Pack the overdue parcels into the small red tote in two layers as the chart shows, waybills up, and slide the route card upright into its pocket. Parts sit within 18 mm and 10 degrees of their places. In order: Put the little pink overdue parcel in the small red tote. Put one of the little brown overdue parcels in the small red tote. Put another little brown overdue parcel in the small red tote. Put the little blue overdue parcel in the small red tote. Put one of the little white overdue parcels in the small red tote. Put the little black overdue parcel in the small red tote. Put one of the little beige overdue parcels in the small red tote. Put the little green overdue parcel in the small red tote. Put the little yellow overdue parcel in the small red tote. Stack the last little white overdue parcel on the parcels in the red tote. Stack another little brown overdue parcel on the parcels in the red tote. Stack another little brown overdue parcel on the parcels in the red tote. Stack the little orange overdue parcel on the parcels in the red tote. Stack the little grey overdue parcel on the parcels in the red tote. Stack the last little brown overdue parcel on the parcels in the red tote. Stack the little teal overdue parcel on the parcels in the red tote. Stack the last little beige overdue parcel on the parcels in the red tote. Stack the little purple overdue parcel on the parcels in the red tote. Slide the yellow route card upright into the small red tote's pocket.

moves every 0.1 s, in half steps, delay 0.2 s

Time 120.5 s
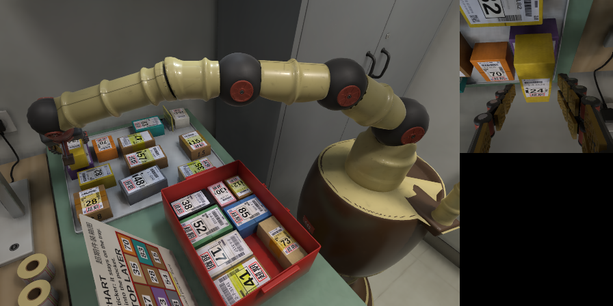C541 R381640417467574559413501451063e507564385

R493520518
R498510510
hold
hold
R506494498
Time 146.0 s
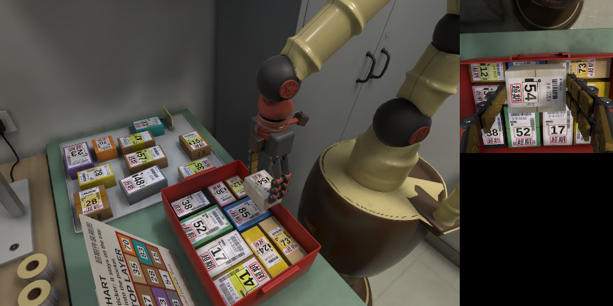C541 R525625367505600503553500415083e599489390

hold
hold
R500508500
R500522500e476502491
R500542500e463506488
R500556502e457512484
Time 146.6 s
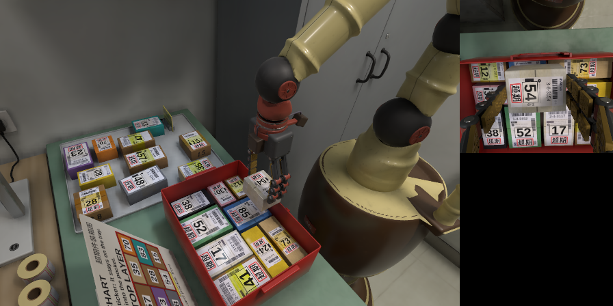C541 R525626367505600503553500415083e599489390

R502560504e457516486
R504550504e463516488
R506538504e471512489
R506530504500500502514e476510491
R502514504500500502505e484506495
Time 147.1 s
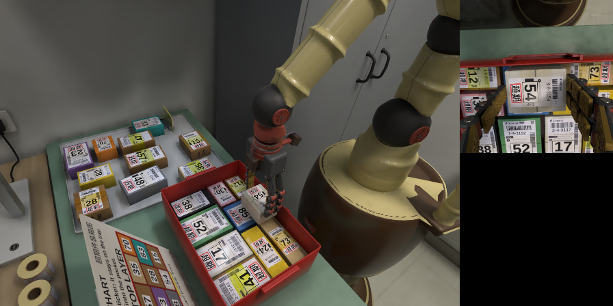C541 R525640367505600503553500415083e589492387

R502502504e492504496
Re496502498
hold
hold
hold
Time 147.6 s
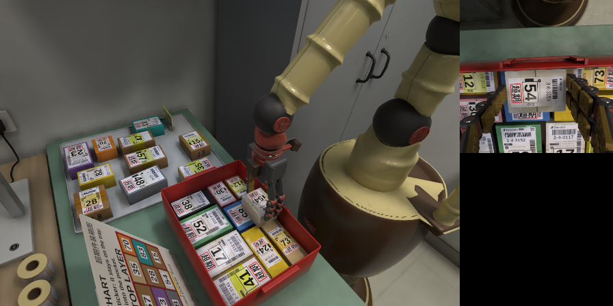C541 R526643368504600503553500415083e586493386

hold
hold
hold
R500476502498500502500
R498450502498500502493
R488424509496500504500
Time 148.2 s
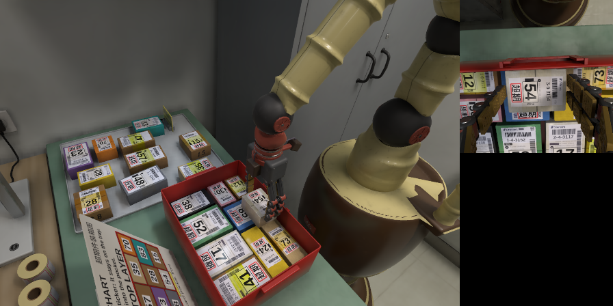C541 R526643368504600503553500415089e586493386

R475418521496500506500
R446440538
R422474552
R407500560
R403506562500502500500
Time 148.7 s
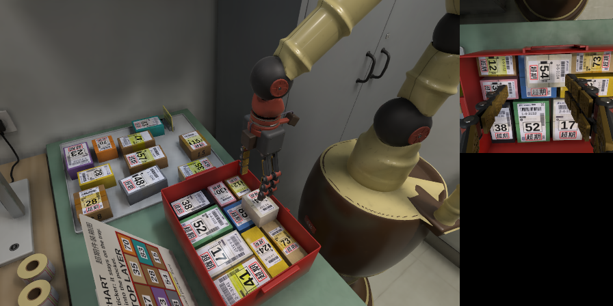C541 R518627373500600500553500415081e596489391

R407504562
R411504562
R409504562
R407506562
R407506562502502502500
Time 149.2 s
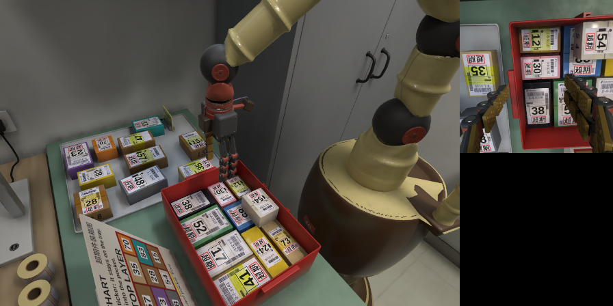C541 R494629388501600499552498415082e577494392

R407506560
R407506560
R409506560
R409506560
R409504560
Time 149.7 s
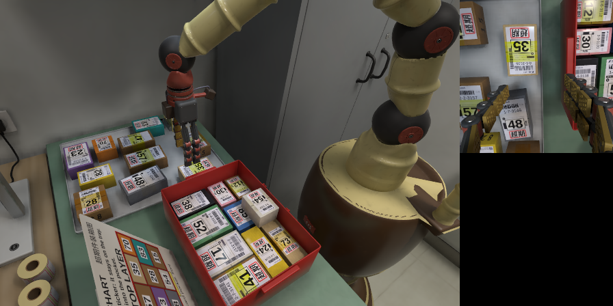C541 R470630403502600499551498414082e558501398

R409506558502502502500
R409506558
R411510558
R414518556
R436536541
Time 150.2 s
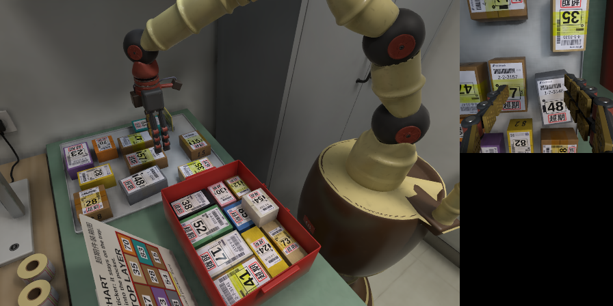C541 R446632418502600499551499414082e540514405

R459552526
R482552511
R496538502
R504518496
hold
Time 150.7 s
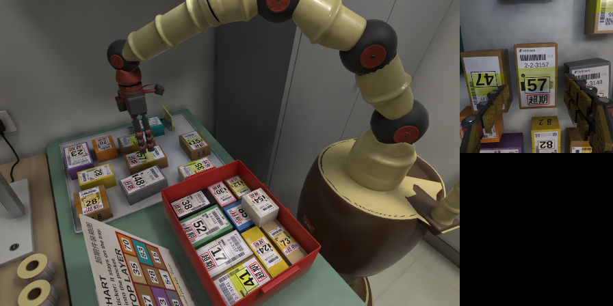C541 R433643427502600500550499414082e527528410

hold
R502498500
hold
hold
R504496498
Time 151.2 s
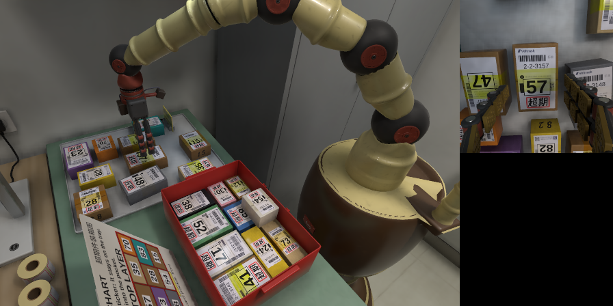C541 R433645427501600500550500414082e526529410

R504496496
R504496496
hold
hold
R502514500
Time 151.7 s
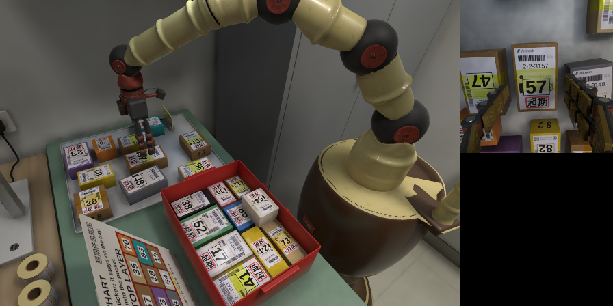C541 R433645426501600500550500414082e526529410

R502532500500502500500
R504546500
R502542500500500502489
R504536498500500502500
R504526498
R502512498
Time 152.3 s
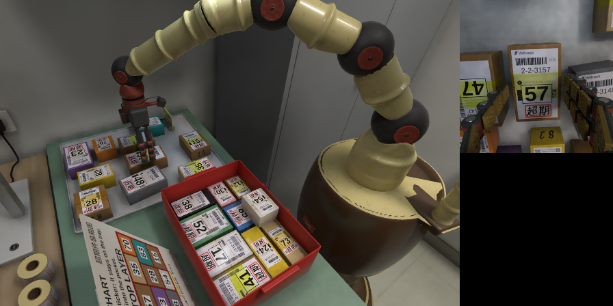C541 R433653426501600500550499413082e524533410

hold
hold
hold
hold
hold
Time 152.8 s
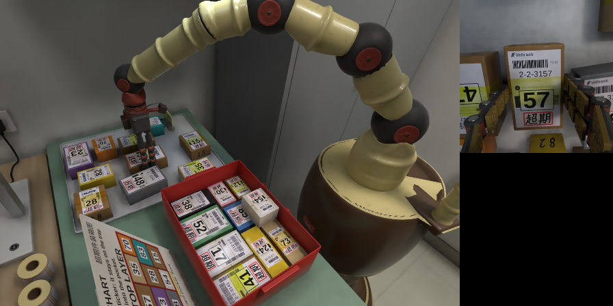C541 R433657426500600500550500413077e523534410

hold
hold
R504494500
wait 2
R502494498
hold
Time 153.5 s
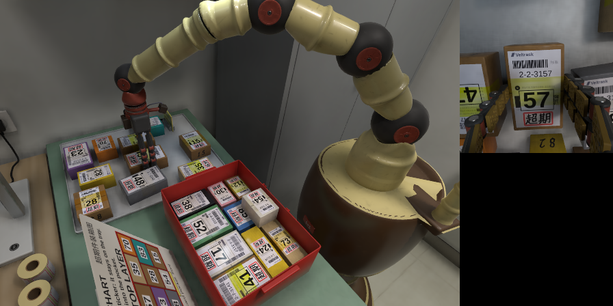C541 R433657426500600500550500413077e523534410

R502490498
R504472498
R502446500
R502414500
R504392498
R504380496
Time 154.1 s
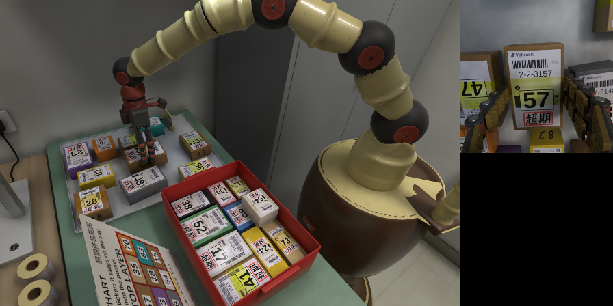C541 R433651426500600500550500413077e525532410

R509384488500504498500
R524404465500514498500
R543428440500526500500
R560460419500534500500
R568482409500538500500
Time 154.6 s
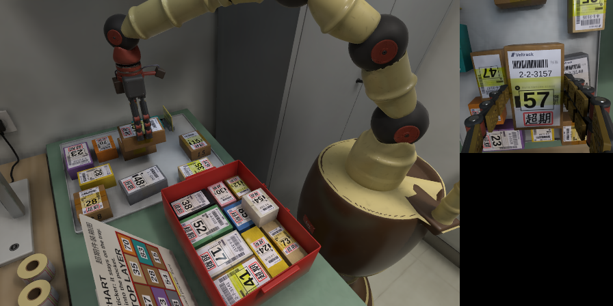C541 R436625422500600500544500410077e533520408

R570498407500538498500
R568500409498538498500
R566498409498540498500
R568498409498540498500
R570498407498538498500
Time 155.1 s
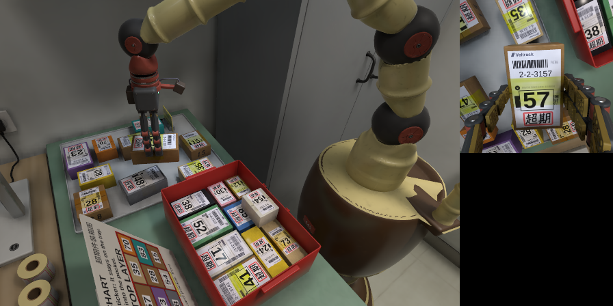C541 R453622399500600501512501401077e547507397

R570500407498538500500
R568500407498540500500
R568498407498540498500
R568498409498538498500
R568500409498538498500
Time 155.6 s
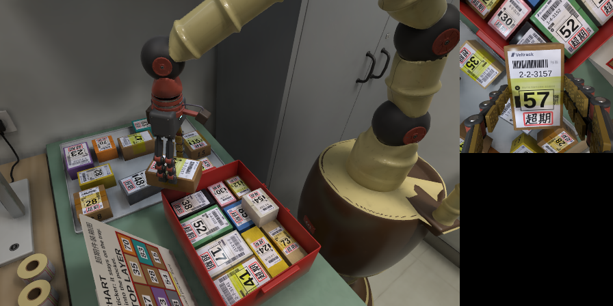C541 R470623375500600501476501403077e559501388

R566500409498538500500
R568500409498540498500
R568498409498540498500
R566498409498538498500
R566500411498538500500
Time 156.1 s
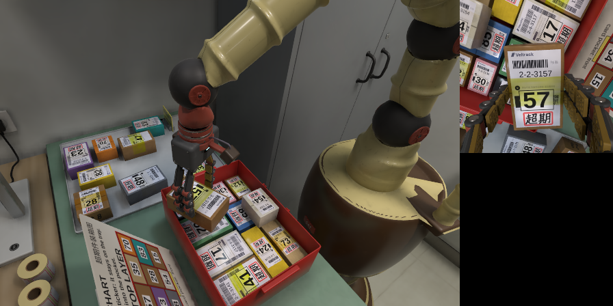C541 R487623352500600501444501417077e569497381

R566500413498538500500
R561498421498534498500
R553496432498530498500
R538496448496524498500
R527498467498516500500
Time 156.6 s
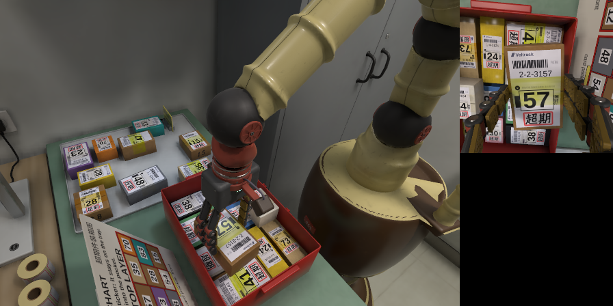C541 R503624330500600501421501439077e577495374

R513498485498508500500
R506496496
hold
hold
hold
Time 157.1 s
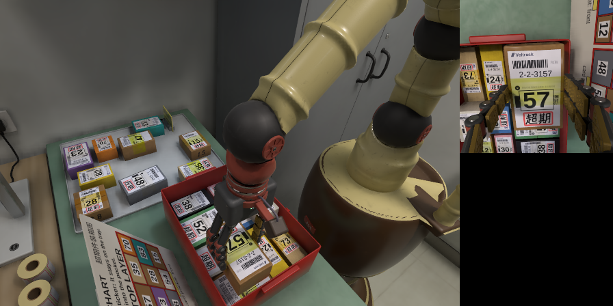C541 R507624323500600500415500448077e579495372

hold
R500498504
R500498506
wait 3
R500508506
R498520508500500498500
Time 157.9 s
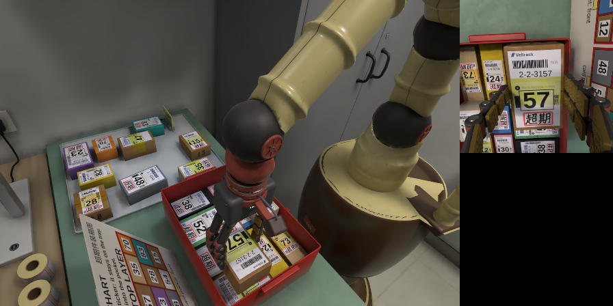C541 R507624323500600500415500447077e579495372

R498542508
R498554504
R502560502
R504552500
R504542500
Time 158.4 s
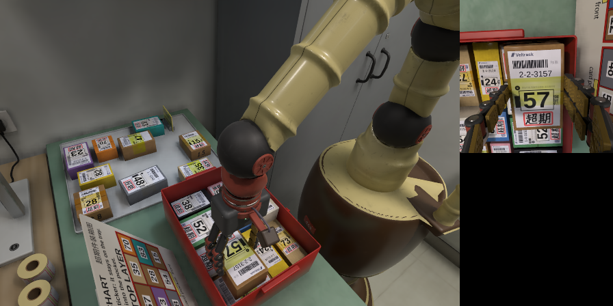C541 R507634324501600500415502448077e575498370

R504530500498500502514
R502514500500500502505
R502504502
hold
hold
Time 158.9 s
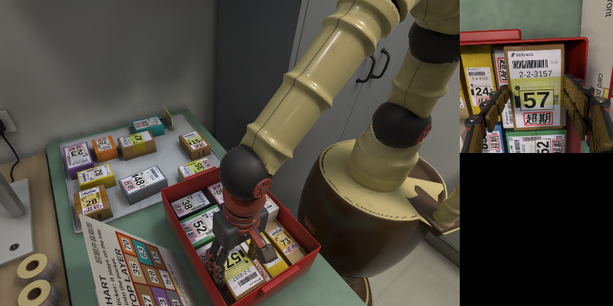C541 R507643324501600501415501447077e571502366

hold
R502496502498500500500
R502494502496500504500
R504492504492500510500
R504490504489500517500
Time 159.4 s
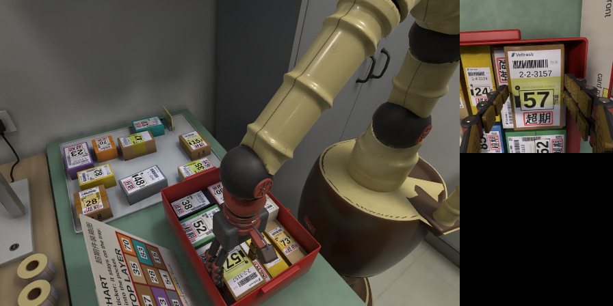C541 R507643323500600500415500447082e571502366

R506488506487500521500
R504488506487500521500
R504488504489500519500
R502490502493500514500
R502494502494500508475
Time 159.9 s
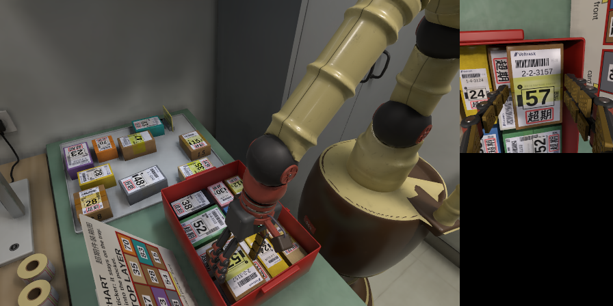C541 R508641324485598490416482448082e578498371

R494496498
R490496496498500502500
R492496496
hold
R500496502
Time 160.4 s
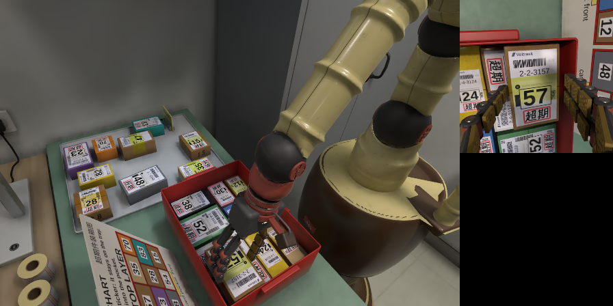C541 R507641323480597487417476449082e581497373

hold
hold
hold
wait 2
R506476504502500498500
R508456508504500494500
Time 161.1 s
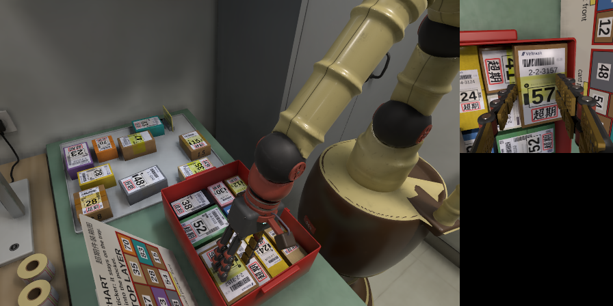C541 R507641323480597487417476449057e581498373

R506442506509500486500
R502444508515500475537
R479450519517500473500
R454462536515502475500
R430480553509502484500
